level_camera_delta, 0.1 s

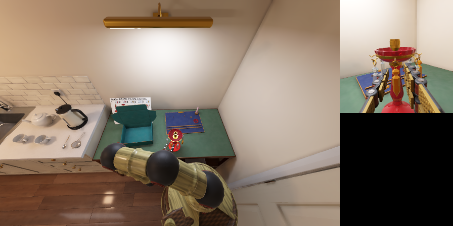R 8 893 371, 50 -1 87, 87 0 -50, 34. Base. Camera 1080, 0 78 63, 100 0 0

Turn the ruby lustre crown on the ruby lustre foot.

R491499487498502500505
